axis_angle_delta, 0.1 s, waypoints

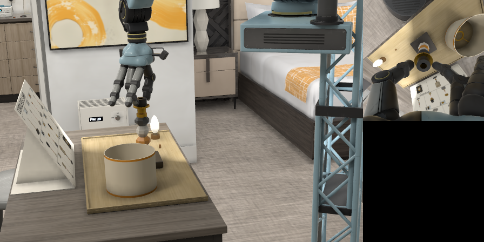R 515 173 242, -1 -1 -100, 12 99 -1, 45, tips 0 -36 176, 30 124 157, 0 33 178, -30 121 160. Camera -218 1822 683, 33 -90 -28, -94 -33 -3

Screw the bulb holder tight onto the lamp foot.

position: 0.0 0.0 0.0; rotation: 0.00 0.01 1.00 21.5; gripper: 4.5; thumb: 0.0 0.0 0.0; index: 0.0 0.0 0.0; middle: 0.0 0.0 0.0; ring: 0.0 0.3 -0.4
